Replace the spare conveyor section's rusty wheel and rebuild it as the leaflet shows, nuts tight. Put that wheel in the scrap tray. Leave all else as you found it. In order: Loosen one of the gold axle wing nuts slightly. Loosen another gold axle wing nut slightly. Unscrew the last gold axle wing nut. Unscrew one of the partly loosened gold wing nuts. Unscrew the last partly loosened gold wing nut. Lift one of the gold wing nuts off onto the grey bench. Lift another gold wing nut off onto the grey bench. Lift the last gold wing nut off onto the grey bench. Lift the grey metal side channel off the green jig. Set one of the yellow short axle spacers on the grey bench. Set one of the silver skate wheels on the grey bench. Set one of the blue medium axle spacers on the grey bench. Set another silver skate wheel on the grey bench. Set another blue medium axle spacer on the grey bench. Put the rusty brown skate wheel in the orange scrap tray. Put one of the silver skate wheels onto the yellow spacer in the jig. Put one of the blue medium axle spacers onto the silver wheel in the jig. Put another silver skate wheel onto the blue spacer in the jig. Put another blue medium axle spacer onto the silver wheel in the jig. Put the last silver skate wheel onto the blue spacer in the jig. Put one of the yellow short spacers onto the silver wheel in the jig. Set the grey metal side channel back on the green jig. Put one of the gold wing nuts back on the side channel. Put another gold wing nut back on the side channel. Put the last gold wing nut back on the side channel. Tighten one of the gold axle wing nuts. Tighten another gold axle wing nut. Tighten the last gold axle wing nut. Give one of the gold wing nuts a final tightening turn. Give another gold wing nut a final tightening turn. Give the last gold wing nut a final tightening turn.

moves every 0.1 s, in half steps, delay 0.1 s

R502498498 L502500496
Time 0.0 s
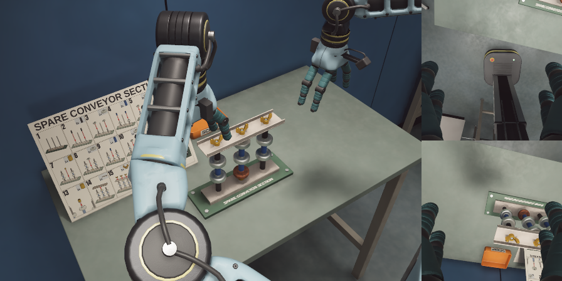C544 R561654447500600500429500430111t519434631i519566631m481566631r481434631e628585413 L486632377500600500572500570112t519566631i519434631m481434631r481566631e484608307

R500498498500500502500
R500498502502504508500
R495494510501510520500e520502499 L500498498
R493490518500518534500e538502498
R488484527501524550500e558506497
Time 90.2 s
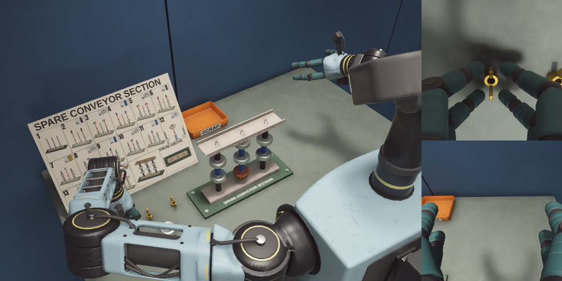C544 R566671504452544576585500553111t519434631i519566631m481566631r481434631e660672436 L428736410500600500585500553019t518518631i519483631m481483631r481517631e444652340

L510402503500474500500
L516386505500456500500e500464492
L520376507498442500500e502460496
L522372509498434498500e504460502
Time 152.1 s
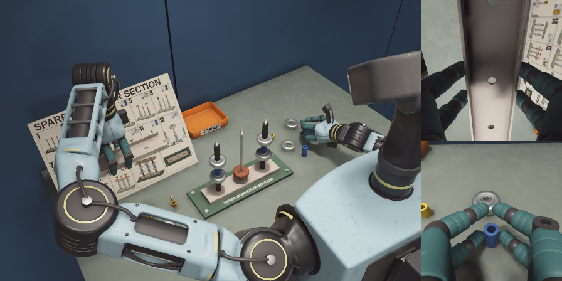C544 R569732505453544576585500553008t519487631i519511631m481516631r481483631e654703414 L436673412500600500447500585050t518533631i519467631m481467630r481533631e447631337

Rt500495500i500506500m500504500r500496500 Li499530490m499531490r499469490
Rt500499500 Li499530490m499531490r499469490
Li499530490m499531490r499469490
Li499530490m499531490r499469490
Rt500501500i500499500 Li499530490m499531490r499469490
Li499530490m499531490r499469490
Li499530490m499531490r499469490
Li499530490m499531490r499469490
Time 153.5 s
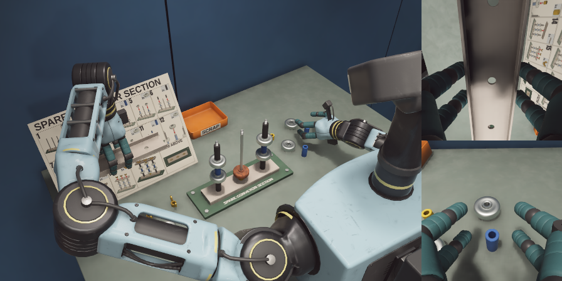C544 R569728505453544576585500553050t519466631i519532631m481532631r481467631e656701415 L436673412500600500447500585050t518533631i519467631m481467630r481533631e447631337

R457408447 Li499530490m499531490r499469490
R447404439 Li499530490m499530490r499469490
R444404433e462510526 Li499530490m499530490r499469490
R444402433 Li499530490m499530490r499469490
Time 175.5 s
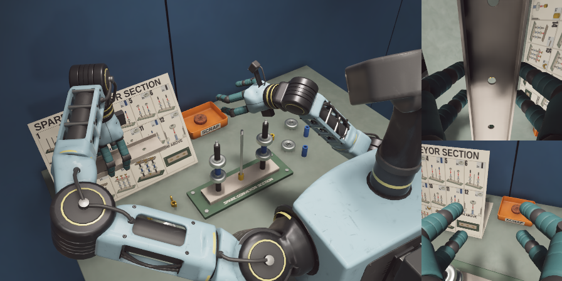C544 R506669463433544561567500574060t519462631i519538631m481538631r481462631e597698433 L435673411500600500446500584050t518533631i519467631m481467631r481533631e447631336

Li498530491m498530491r498470490
R502498494t500501500i500499500m500499500r500501500 Li498530491m498530491r498469490
R497498486500498500500 Li498530491m498530491r498469490
R488498465500496500500 Li498530491m498530491r498469490
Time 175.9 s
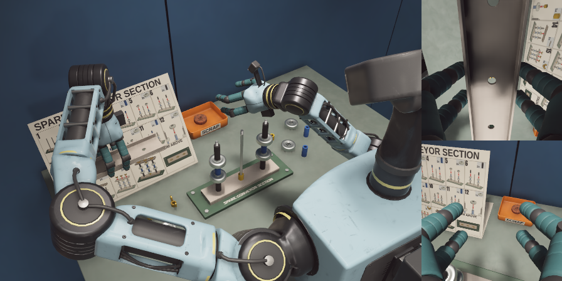C544 R505669463433544561567500574060t519462631i519538631m481537631r481462631e597698433 L434674411500600500446500584050t518533631i519467631m481467631r481533631e447631336

R473500438500492500500 Lt501481496i498530491m498530491r498469490
R461502414500488500500 Li498530491m498530491r498470490
R452502399500486500500e457498478 Li498530491m498530491r498469490
R450502393500486500500e453496475 Lt500481496i498530491m498530491r498469490
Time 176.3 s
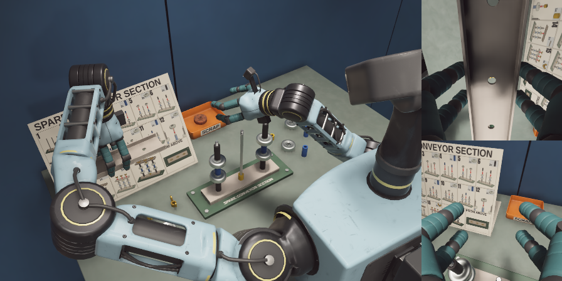C544 R501669454431544558564500577058t519462631i519537631m481537631r481463631e592699430 L434674411500600500446500584050t519533631i519467631m481467631r481533631e447631336

R450504393500486502500e453494473 Li498530491m498530491r498469490
R450512397500486500500 Li498530491m498530491r498470490
R449526407500486500500 Li498530491m498530491r498470490
R448546423500486500500 Li498530491m498530491r498470490
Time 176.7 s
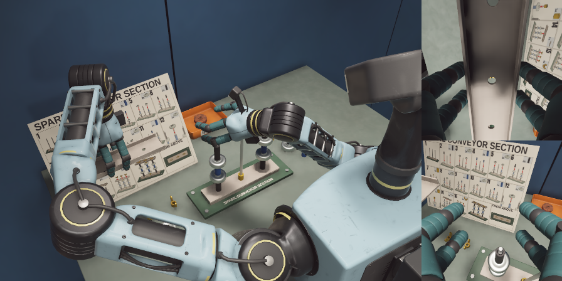C544 R492670437427544553559500581058t519462631i519537631m481537631r481463631e584698425 L434674411500600500446500584050t519533631i519467631m481467631r481533631e447631336

R451568441500484502500 Li498530491m498530491r498470490
R452586455498484502500e513522483 Li498530491m498530491r498469490
R452600465498484500500e519522487 Li498530491m498530491r498469490
R452604469500484500500e515520485 Li499530491m498530491r499470490
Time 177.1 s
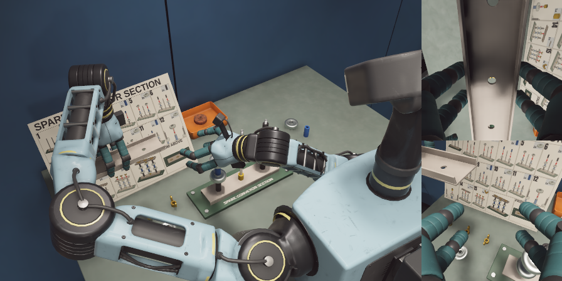C544 R481681423423544546551500586058t519463631i519537631m481537631r481463631e583701420 L434674411500600500446500584050t519533631i519467631m481467631r481533631e447631336

R450608469500484500500e513518483 Li499530491m499530491r499470490
R450608469500484502500e507516480 Li499530491m499530491r499470490
R452608469498484502500e501512480 Li499530491m499530491r499469490
R452606471500484500500 Li499530491m499530491r499469490
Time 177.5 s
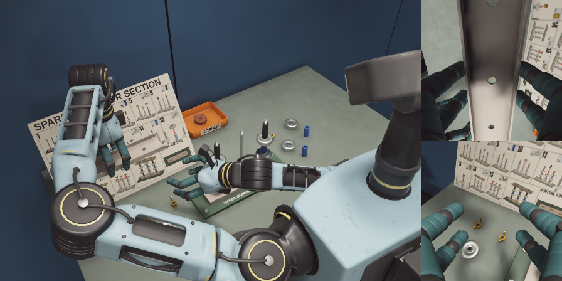C544 R471699417419544539543500590058t519463631i519537631m481537631r481463631e584704417 L434673411500600500446500584050t519533631i519467631m481467631r481533631e447631336

R452606471500484500500 Li499530491m499530491r499470490
R455598473500484500500 Li499530491m499530491r499470490
R463584476498486500500e483498485 Li499530491m499530491r499470490
R475560483e484490497 Li499530491m499530491r499469490
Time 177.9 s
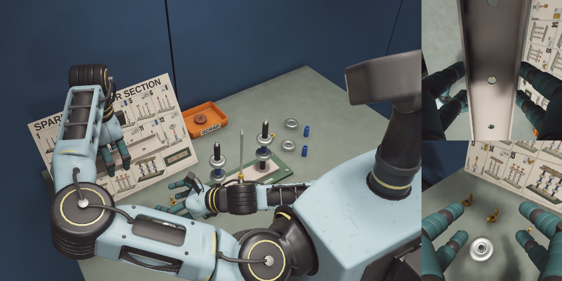C544 R462718412416544532535499594058t519463631i519537631m481537631r481463631e582705412 L434674411500600500446500584050t519533631i519467631m481467631r481533631e447631336

R488532491 Li499530491m499530491r499469490
Li499530491m499530491r499469490
R504502500500498500500 Li499530491m499530491r499470490
Li499530491m499530491r499470490
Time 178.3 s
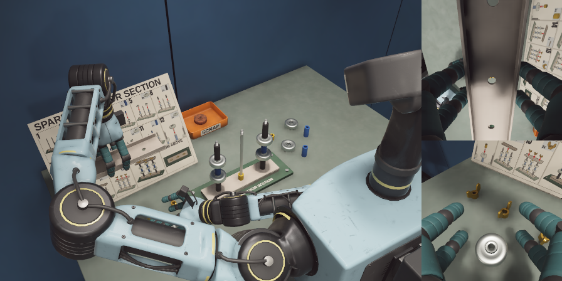C544 R458726410415544528532500595058t519463631i519537631m481537631r481463631e580704411 L434674411500600500446500584050t519533631i519467631m481467631r481533631e447631336

Li499530491m499530491r499470490
R502504498 Li499530491m499530491r499469490
R502520498500500502500e498498502 Li499530491m499530491r499469490
R502536496e498498502
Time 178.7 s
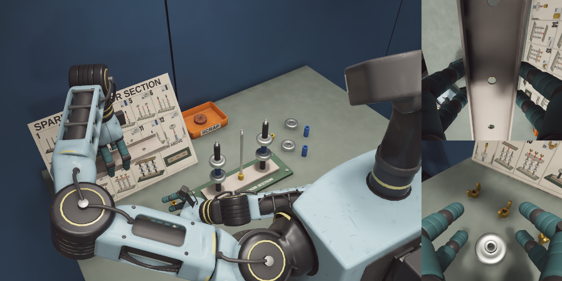C544 R458726410415544528531500595058t519463631i519537631m481537631r481463631e580704412 L434674411500600500446500584050t519533631i519467631m481467631r481533631e447631336

R504544498e496496504
R504538498
R504524498
hold
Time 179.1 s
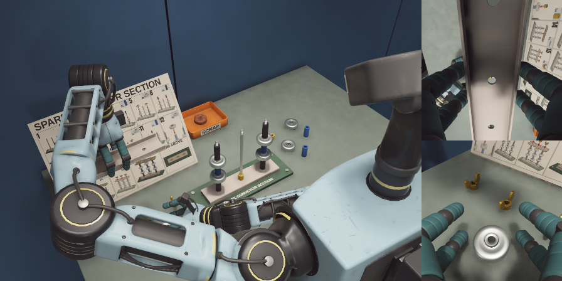C544 R458733410414543528531500595058t519463631i519537631m481537631r481463631e580704412 L434674411500600500446500584050t519533631i519467631m481467631r481533631e447631336

R504500498
hold
hold
hold
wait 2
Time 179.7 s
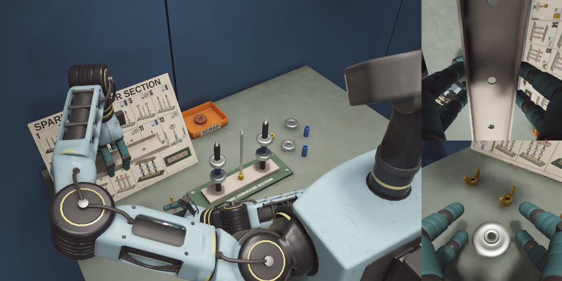C544 R458734410414544528531500595058t519463631i519537631m481537631r481463631e580704412 L434674411500600500446500584050t519533631i519467631m481467631r481533631e447631336

R502496500
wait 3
Rt500510500i500491500m500490500r500510500
R504498498t500512500i500488500m500488500r500512500
Rt500508500i500492500m500492500r500508500
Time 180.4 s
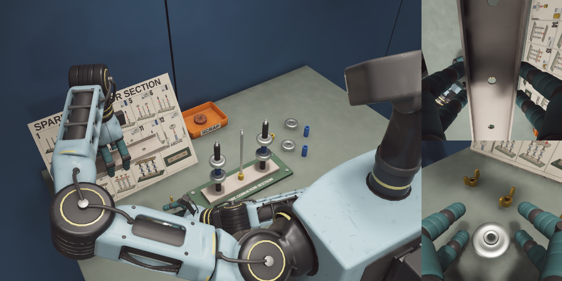C544 R458734410414544528531500595050t519467631i519534631m481533631r481467631e580704412 L434674411500600500446500584050t519533631i519467631m481467631r481533631e447631336

Rt500505499i500490498m500491498r500510498
Rt500512496i500479493m500477493r500523493
Rt500521492i500468486m500464485r500536485
Ri500472487m500464485r500536485
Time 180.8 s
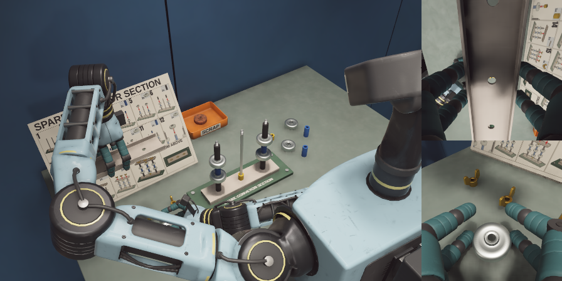C544 R458734410414544528531500595030t519476630i519522630m481529631r481471631e580704412 L434674411500600500446500584050t519533631i519467631m481467631r481533631e447631336

Rt500492504i500513505m500496501r500504501
Rm500496501
Rm500495501r500506501
Rm500493499r500508499
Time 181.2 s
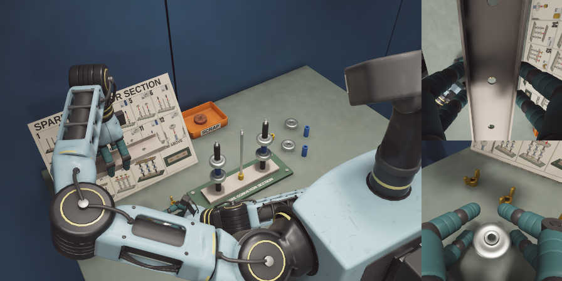C544 R458734410414543528531500595023t519478631i519518629m481529632r481470632e580704412 L434673411500600500446500584050t519533631i519467631m481467631r481533631e447631336

Ri500504501m500492499
Rm500491499r500509498
Rm500490498r500510498
R502490500m500489498r500511498
R504468500r500512497
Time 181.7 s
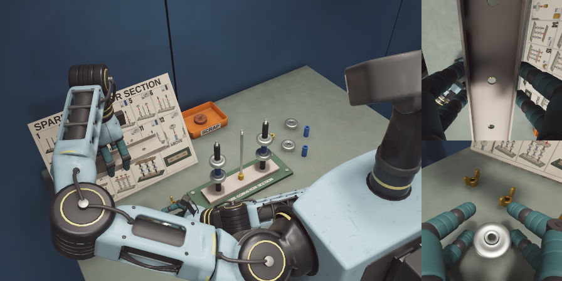C544 R458734410414544528531500595032t519475631i519524631m481529632r481471632e580704412 L434674411500600500446500584050t519533631i519467631m481467631r481533631e447631336

R508440504500502500500m500488497
R517420513500508500500m500487497r500513497e501488524
R527406524500514500500m500486497r500514497e503486526
R538396538500520500500m500485497e504486526
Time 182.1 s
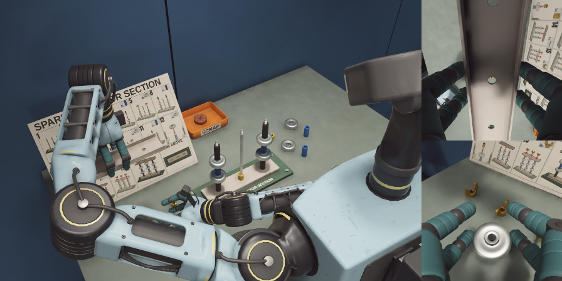C544 R460724411415544530533500594032t519475631i519524631m481529632r481471632e581703414 L434674411500600500446500584050t519533631i519467631m481467631r481533631e447631336

R545390547500526500500m500485496r500515496e505488524
R551386551502528500500m500484496r500516496e501486522
R553386551502530500500m500483496e495484520
R553386551500530500500m500483495r500517495e489478517
